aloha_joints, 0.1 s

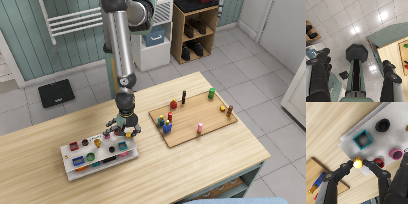R joints 12 137 -87 105 -16 31 -93, 82 -712 91, 0 1 -100, -100 6 0, 21, tips 0 -17 146, 23 105 127, 0 21 149, -23 103 128. L joints 143 10 -118 97 -67 50 -96, 485 29 315, 0 0 -100, 0 -100 0, 126, tips 0 76 145, 23 -74 147, 0 -74 147, -23 -74 147. Torso joints 725. Base. Camera 255 -1425 1122, -6 66 -75, 100 10 0
[2.495, 0.176, -2.065, 1.691, -1.166, 0.865, -1.679, 1.00, 0.000, 0.076, 0.145, 0.023, -0.074, 0.147, 0.000, -0.074, 0.147, -0.023, -0.074, 0.147, 0.206, 2.384, -1.525, 1.830, -0.272, 0.548, -1.623, 0.17, 0.000, -0.017, 0.146, 0.023, 0.105, 0.127, 0.000, 0.021, 0.149, -0.023, 0.103, 0.128, 0.725, 0.000, 0.000, 0.000]

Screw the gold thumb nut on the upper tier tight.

[2.496, 0.177, -2.065, 1.693, -1.166, 0.864, -1.678, 1.00, 0.000, 0.076, 0.145, 0.023, -0.074, 0.147, 0.000, -0.074, 0.147, -0.023, -0.074, 0.147, 0.298, 2.378, -1.518, 1.822, -0.387, 0.535, -1.203, 0.05, 0.000, -0.009, 0.143, 0.023, 0.105, 0.127, 0.000, 0.016, 0.147, -0.023, 0.103, 0.128, 0.725, 0.000, 0.000, 0.000]
